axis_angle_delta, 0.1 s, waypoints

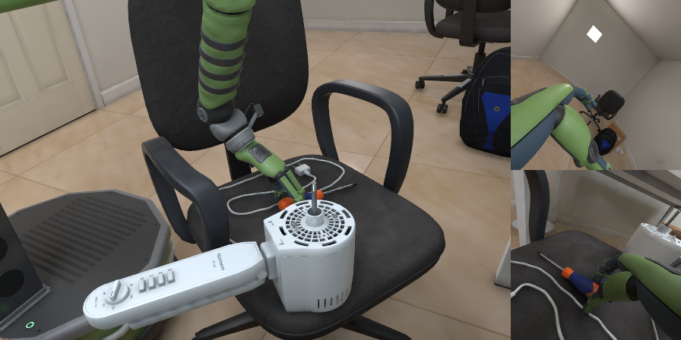R 219 -610 454, 18 -8 -98, -33 -94 2, 52, tips 21 27 147, 24 93 144, 6 94 143. L 533 -87 1014, 38 -88 -27, -92 -36 -12, 118, tips 15 27 141, 23 -110 144, 6 -110 144. Camera -432 -980 987, 72 47 -52, 50 -86 -10

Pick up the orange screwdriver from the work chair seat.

right position: 0.6 -0.3 -0.1; rotation: -0.03 -0.05 -1.00 6.8; gripper: 5.2; thumb: 0.0 0.0 0.0; index: 0.0 0.0 0.0; middle: 0.0 0.0 0.0
left position: 0.0 0.0 -0.1; rotation: -0.60 -0.71 0.37 0.1
